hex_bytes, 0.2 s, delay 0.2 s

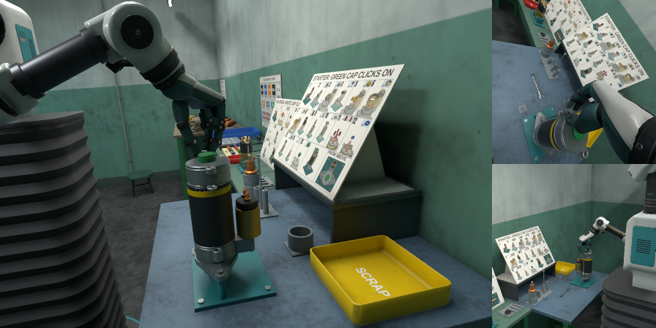R -89 108 556, 8 100 -4, 64 -2 77, 16, tips 15 33 124, 24 64 126, 6 63 125, -10 40 60, -22 41 54. Base. Camera 361, -2 25 97, 100 7 0

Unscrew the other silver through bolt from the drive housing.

7FF8047FC7F97F9C92D478008008008008008008008008008007FC80E7FD80080E800800800
